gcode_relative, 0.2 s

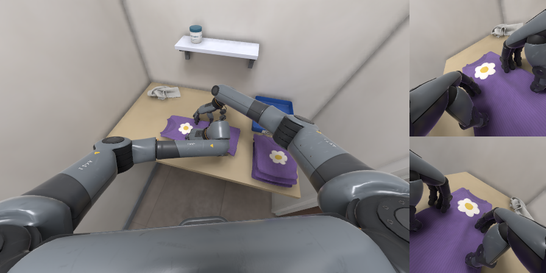R 643 -35 20, -15 8 -99, 32 95 3, 59, tips 17 9 124, 27 84 125, 6 85 124, -16 84 121. L 525 -1 20, 18 -4 -98, -33 -94 -2, 48, tips 17 -16 124, 26 -78 125, 6 -83 124, -16 -80 121. Base. Head -4 55. Camera 120 -5 628, 58 -4 -82, -7 -100 0

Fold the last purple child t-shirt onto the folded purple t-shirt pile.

T1 G91 G1 X0.0 Y0.0 Z0.0 A0.0 B0.0 C0.0 S50.2
T1 M100 (thumb) 0.0 1.1 0.0
T1 M100 (index) -0.1 -1.9 0.0
T1 M100 (middle) 0.0 -1.5 0.0
T1 M100 (ring) 0.1 -2.3 0.0
T2 G91 G1 X-0.5 Y0.2 Z0.8 A0.0 B0.0 C0.0 S0.0
T2 M100 (thumb) 2.6 -25.0 -10.3
T2 M100 (index) -1.6 16.5 -4.5
T2 M100 (middle) 0.0 12.6 -2.4
T2 M100 (ring) 0.5 6.9 0.0
